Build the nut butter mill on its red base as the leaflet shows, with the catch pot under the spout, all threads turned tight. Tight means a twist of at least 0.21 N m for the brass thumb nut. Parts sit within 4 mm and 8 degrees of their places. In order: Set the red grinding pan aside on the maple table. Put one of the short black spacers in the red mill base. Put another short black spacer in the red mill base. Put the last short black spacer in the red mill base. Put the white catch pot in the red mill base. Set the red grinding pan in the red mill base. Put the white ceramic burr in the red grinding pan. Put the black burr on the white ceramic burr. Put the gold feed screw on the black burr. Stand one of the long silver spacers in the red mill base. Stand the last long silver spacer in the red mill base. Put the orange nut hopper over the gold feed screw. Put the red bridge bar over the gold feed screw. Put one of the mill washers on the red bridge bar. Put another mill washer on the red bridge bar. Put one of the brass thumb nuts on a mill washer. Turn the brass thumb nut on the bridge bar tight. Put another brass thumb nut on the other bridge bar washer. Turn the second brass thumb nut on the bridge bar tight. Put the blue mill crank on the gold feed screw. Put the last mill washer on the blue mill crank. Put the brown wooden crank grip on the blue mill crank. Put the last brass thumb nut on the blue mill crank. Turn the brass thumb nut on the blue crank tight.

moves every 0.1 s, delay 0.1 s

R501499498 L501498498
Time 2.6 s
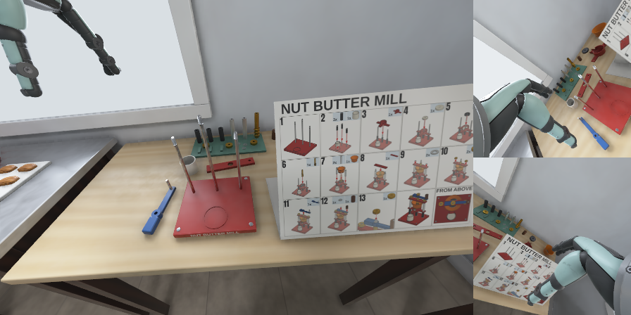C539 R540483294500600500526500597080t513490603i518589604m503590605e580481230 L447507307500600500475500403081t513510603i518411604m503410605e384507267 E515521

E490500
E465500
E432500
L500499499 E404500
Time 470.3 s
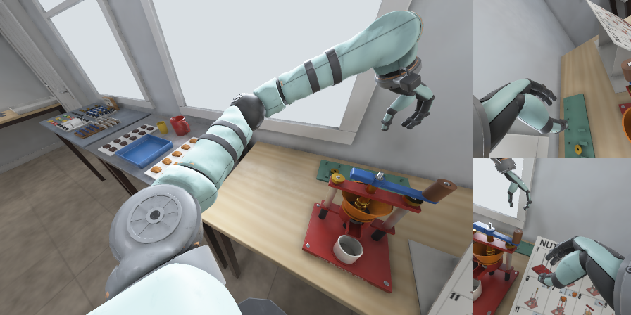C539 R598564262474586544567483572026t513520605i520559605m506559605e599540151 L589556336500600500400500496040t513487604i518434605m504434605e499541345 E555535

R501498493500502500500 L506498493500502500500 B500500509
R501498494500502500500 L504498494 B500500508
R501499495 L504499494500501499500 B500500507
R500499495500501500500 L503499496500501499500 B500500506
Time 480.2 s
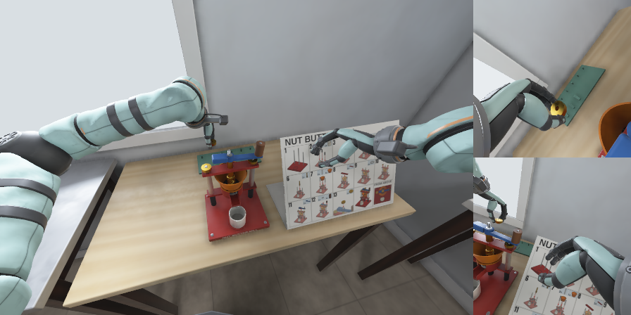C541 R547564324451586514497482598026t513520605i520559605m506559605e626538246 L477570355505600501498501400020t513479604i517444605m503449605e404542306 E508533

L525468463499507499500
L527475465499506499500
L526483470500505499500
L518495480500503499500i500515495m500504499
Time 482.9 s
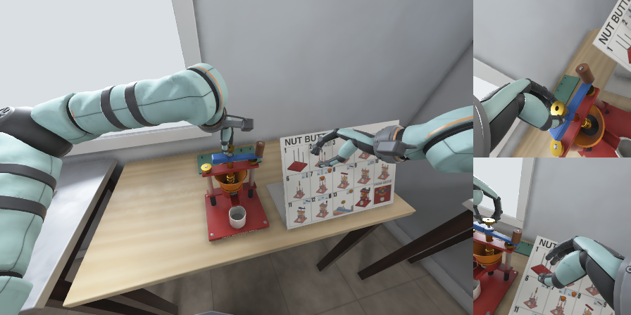C541 R547564324451586514497482598026t513520605i520559605m506559605e626538246 L490566338504600500487501401020t512479604i518444605m503448605e411535308 E508533

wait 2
Lt501485496i499511497m501503499
Lt500495499i500504499m500501500
Lt500501500i500499500m500499500
Lt500501500i500499500m500499500
Lt500502500i500498500m500498500
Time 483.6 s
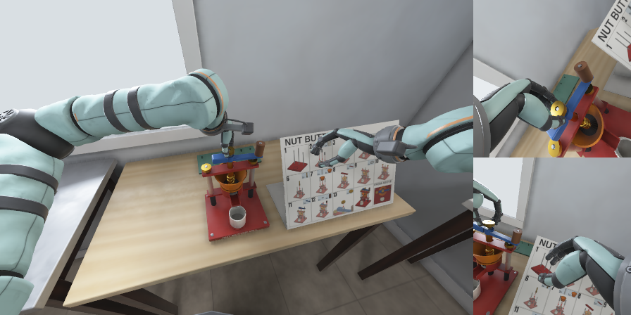C541 R547564324451586514497482598026t513520605i520559605m506559605e626538246 L490567338504600500487501401023t512481605i518443606m503447605e411535308 E508533

Lt500502500i500498500m500497500
Lt500505500i500495500m500492500
L499499499t501505500i500495500m500491500
Lt501503500
hold
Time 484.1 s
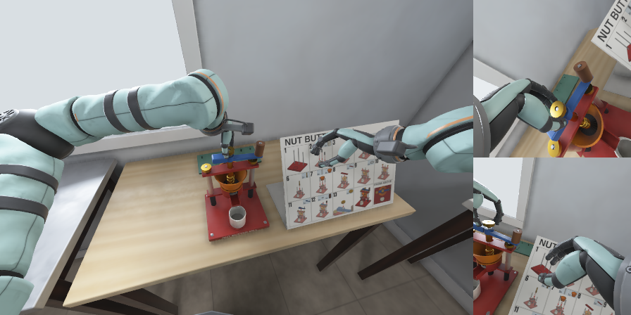C541 R547564324451586514497482598026t513520605i520559605m506559605e626538246 L490567338504600500487501401033t512484605i518438606m503440605e411536308 E508533

hold
hold
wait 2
L498491498500500498500
L495485498500499496500
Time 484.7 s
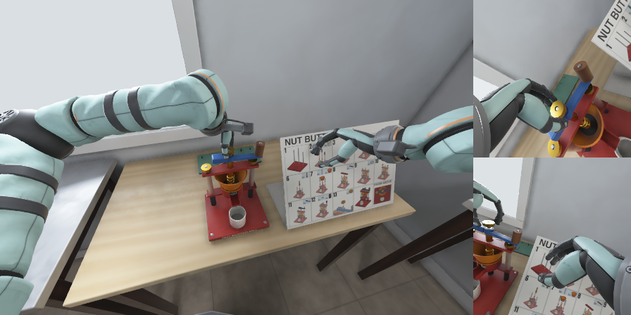C541 R547564324451586514497482598026t513520605i520559605m506559605e626538246 L490567338504600500487501401036t513486604i518437606m503437605e411536308 E508533

L490487497501498491500
L486493496501498486500
L484498496501498483500
L483500497501498481500
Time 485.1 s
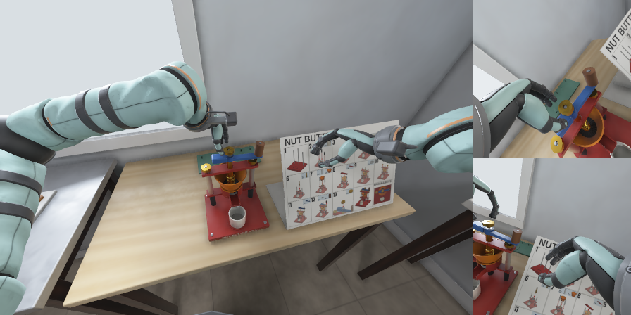C541 R547564324451586514497482598026t513520605i520559605m506559605e625538246 L486563337520598502490504401036t513486604i518437606m503437605e404536305 E508533

L482501496501498481500
L483502496501497481500
L484502496500497481500
L484502496500498481500
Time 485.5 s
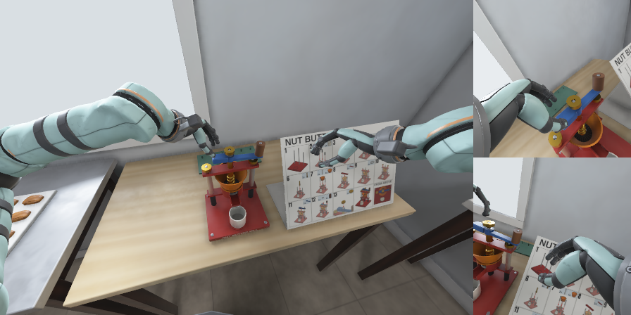C541 R547564324451586514497482598026t513520605i520559605m506559605e626538246 L479564336551586504496507400036t513486604i518437606m503437605e386546293 E508533

L484503496501498482500
L484503496501497482500
L485503496501497482500e478512470
L487503496501498483500e483511473
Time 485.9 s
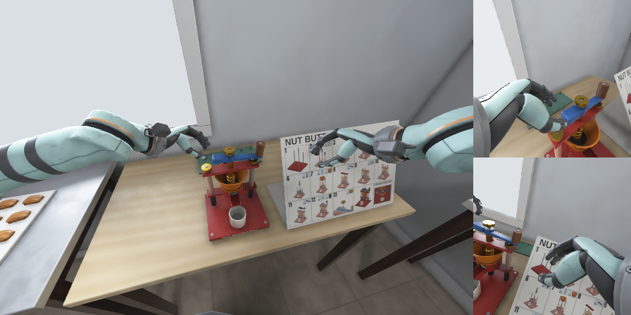C541 R547564324451586514497482598026t513520605i520559605m506559605e626538246 L473565335572569508502509400036t513486604i518437606m503437605e375551280 E508533

L490503497500499487500e487508479
L494503497500499492500
L497502498500499496500
hold
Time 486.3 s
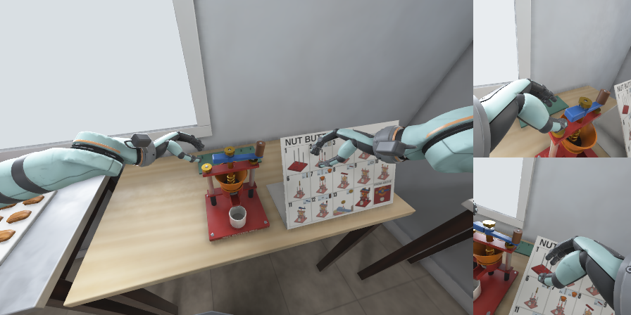C541 R547564324451586514497482598026t513520605i520559605m506559605e626538247 L470566334580559509505509400036t513486604i518437606m503437605e371553274 E508533

hold
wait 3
Lt500502501i500496501m501503498
Lt500510501i498488501m501515489
Lt500518500i496480499m501525473
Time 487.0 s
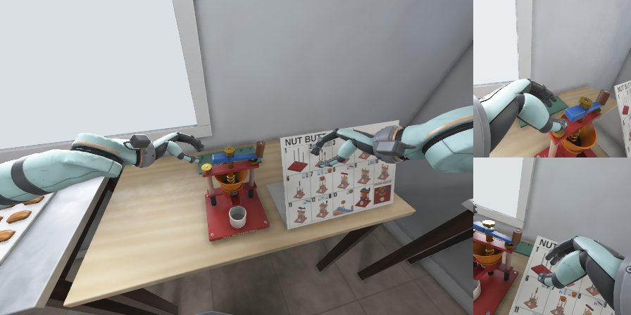C541 R547564324451586514497482598026t513520605i520559605m506559605e626538247 L470566334581559509505508400039t513489605i518432607m504442602e371553273 E508533

Lt500521498i495480497m501521465
Lt500516497i497486497m501512472
Lt500509498m501503486
Lm501502494
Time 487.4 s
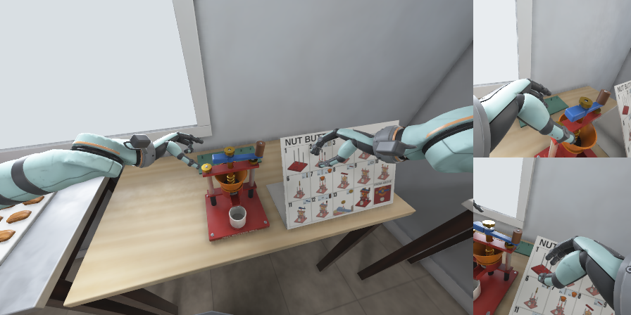C541 R547564324451586514497482598026t513520605i520559605m506559605e626538247 L470566334581559509505508400057t513508604i513412604m505463568e371553273 E508533

Lm500500496
hold
Lm500499498
hold
Rt500498500i500503501m500501500
Rt499490501i499512502m499508501
Rt500479501i498521501m499518502
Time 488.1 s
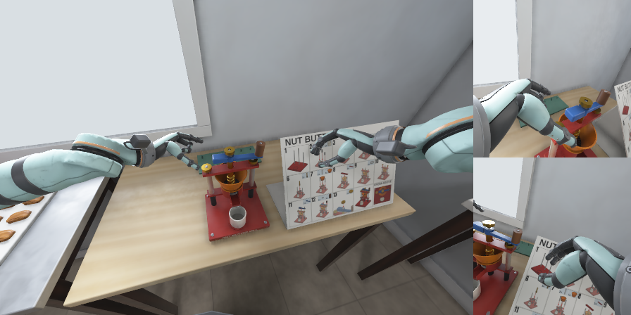C541 R547564324451586514497482598027t513520605i520559606m506559605e626538247 L470566334581559509505508400060t513510603i513411604m505463562e371553273 E508533

Rt500474499i497522499m498523501
Rt500479498i498519497m498523499
hold
hold
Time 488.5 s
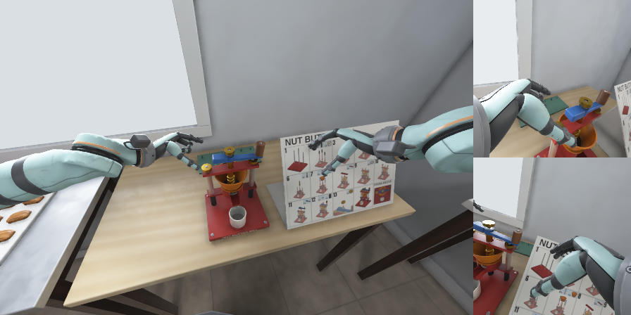C541 R547564324451586514497482598075t513495605i518584606m504582607e626538247 L470566334581559509505508400060t513510603i513411604m505463562e371553273 E508533

hold
hold
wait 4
R495498500501497499500t500506501i500498501m500498500 L506503500t500493501i499507501
R488497502501493497500t500512501i500493501m500493500 L512507500t500487501i499513501
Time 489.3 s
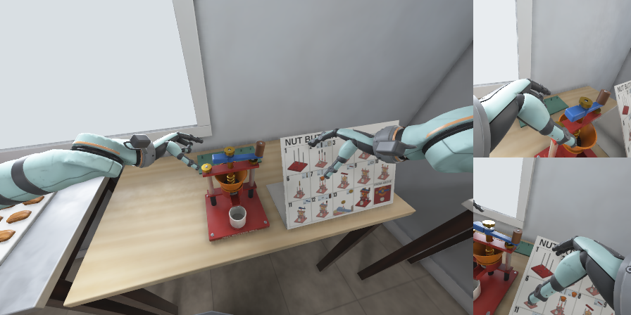C541 R547564324451586514497482598080t512490603i518589604m503589605e626538247 L470566334581559509505508400060t513510603i513411604m505463562e371553273 E508533

R482496504501490495500t500515501i500488501m500489500 L514509501t500484501i500516501
R477495505502487494500t500512500i500488500m500489500 L514509501t500487500i500514500
R473494506503485493500t500511500i500489500m500488500 L513509501t500498500i500503500
R471494506503484493500t500512500i500489500m500488500 L512507500t500492500i500508500m500500499
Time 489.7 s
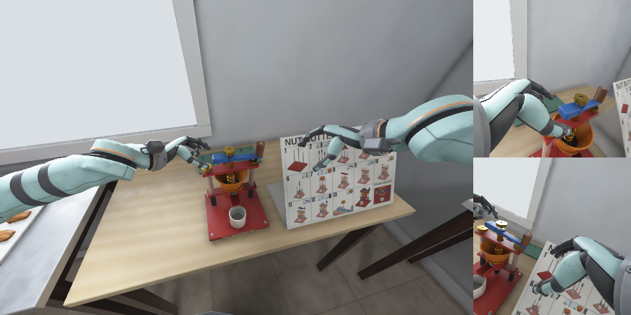C541 R540563326455589509481481596061t512504605i518577606m503579605e623540255 L476570335581559509505508400037t513495604i513428605m505463562e375561279 E508533

R471494505503484493500t500508500i500488500m500488500 L507503499t500496500i500503500m499500500
R471494505503483493500t500503500i500498500m500493500 L502500498i500504500m500500501
R471494505503483492500t500505500i500499500m500500499 Lt500498500i500503500m500500501
R471494506503484492500t500501500i500497500m500498500 Lt500491499i501511499m500500498
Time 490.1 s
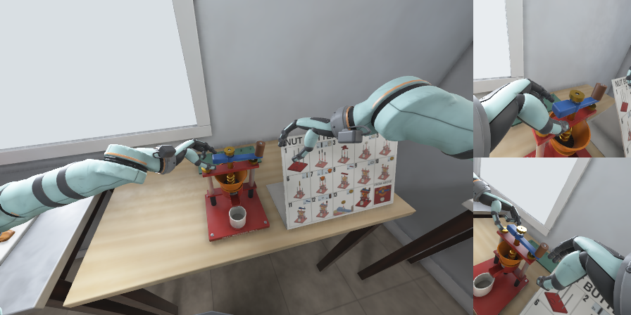C541 R526561329466594501452481586039t513514605i518566606m503565606e612541271 L479573335581559509505508400029t513489604i513433605m505463563e377565282 E508533

R471494506503484493500i500497500m500498500 L500498499t500499500i500502500m500500499
R471495505503484493500t501504499i500494499m500495500 Li500497500
R471496505503484493500t501500500i500499500m500499500 Lm500500501
R472497505503484493500t500504500i500497500m500499500
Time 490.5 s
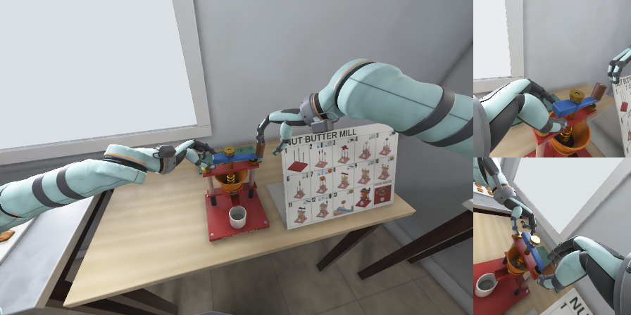C541 R515559331476597498433485573034t513516604i518563605m503564605e603540280 L479573335581559509505508400024t513487604i513437605m505463562e377565282 E508533

R472498505503484493500t500499500i500501500
R472500505503483492500m500499500
R472503505503483492500i500501500
R473505505503484493500
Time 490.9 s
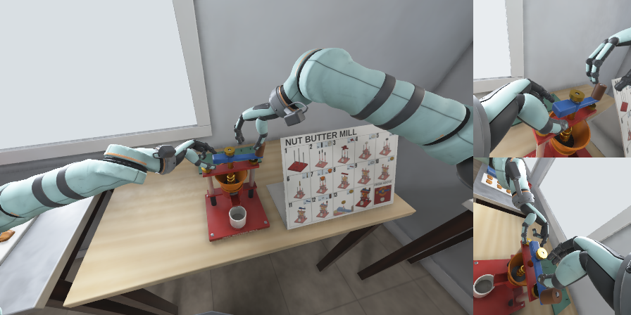C541 R503559334488599497416491553032t513518604i518562605m503563605e589539289 L479573335581559509505508400027t513488604i513434605m505463562e377565282 E508533

R476508504503486494500
R480512503503488495500
R488515501502493497500
R496515499501497499500
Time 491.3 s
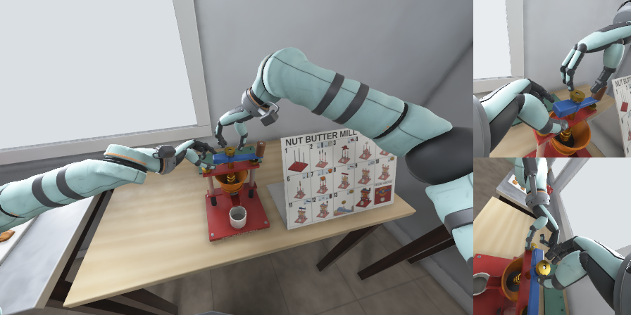C541 R492564337499600499405499533033t513517604i518562605m503562605e575540295 L479573335581558509505508400027t513488604i513434605m505463562e378565281 E508533

R500509498
R501502499500500500500
R501498499
hold
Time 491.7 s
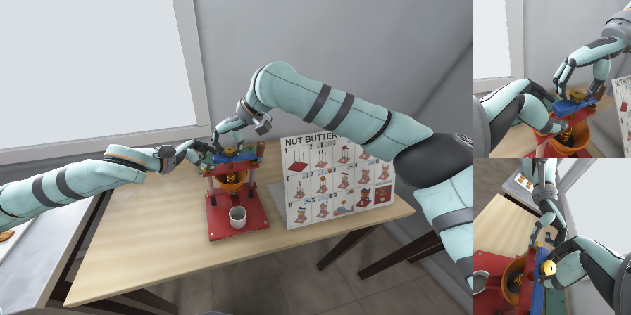C541 R491568337500600500405500530033t513516604i518562605m503562605e574543296 L479573335581559509505508400027t513488604i513434605m505463562e377565282 E508533

hold
hold
L502499499
L503499499
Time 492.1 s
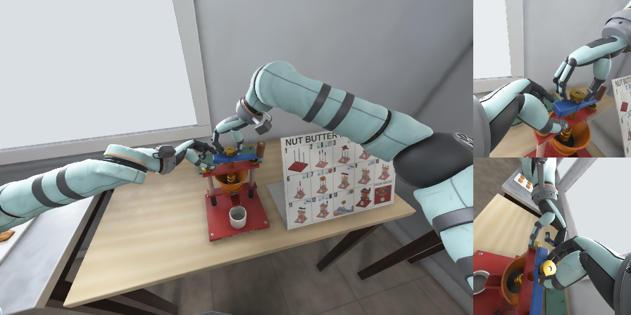C541 R491568337500600500405500530033t513516604i518562605m503562605e574543296 L479573335581558509505508400027t513488604i513434605m505463562e377565281 E508533

hold
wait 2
L500498498t500494500i500505500
L500498497501501500500
hold
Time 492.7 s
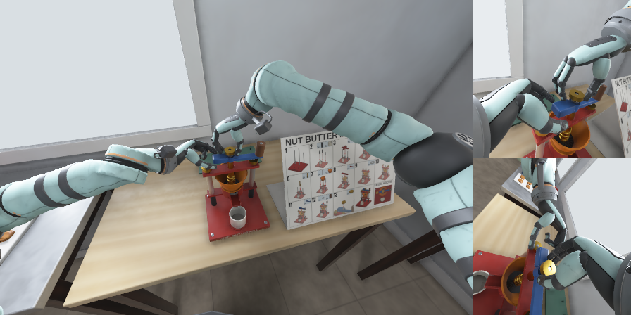C541 R491568337500600500405500530033t513516604i518562605m503562605e574543296 L480573335581558509505509400023t513486604i513436605m505463562e377565281 E508533

Lt500496500i500504500
Lt500496500
Lt500496500i500504500
Lt500496500i500504500
